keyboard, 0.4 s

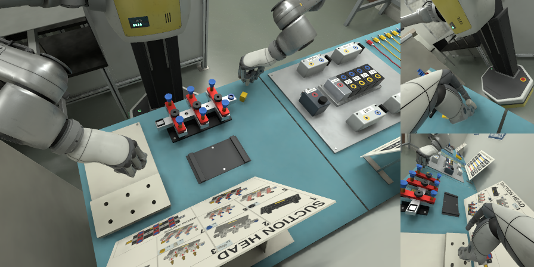R -172 489 208, 0 100 0, 100 0 -9, 27, tips 14 21 134, 16 80 135, 7 47 80, -11 44 72. L 176 610 598, 0 100 0, 100 0 -9, 2, tips 16 -37 133, 17 -63 135, 7 -48 75, -11 -43 67. Base. Camera 642, 0 86 51, 100 0 0

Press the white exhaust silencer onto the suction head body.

L> a14 r33 s20 x2 middle 0 0 -3 ring 0 -1 -5
